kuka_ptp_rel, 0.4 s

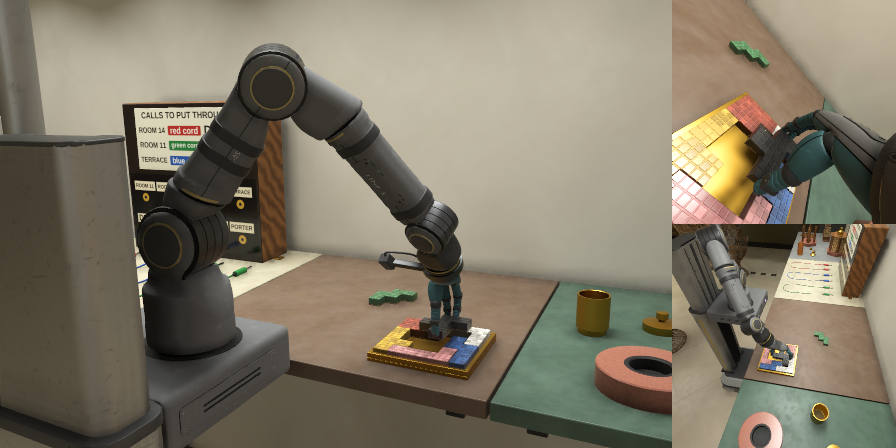R joints 82 28 27 116 47 28 -100, 358 -292 911, 0 1 -100, 100 1 0, 72, tips 14 -2 105, 20 83 106, 5 82 105. Torso joints 577. Base. Camera -599 -620 1302, 85 48 -21, 48 -88 -3

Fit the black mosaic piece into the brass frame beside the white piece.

PTP_REL {A1 0.57, A2 1.49, A3 0.44, A4 -0.25, A5 0.68, A6 -0.55, A7 -1.38}
GRIP(57.3)
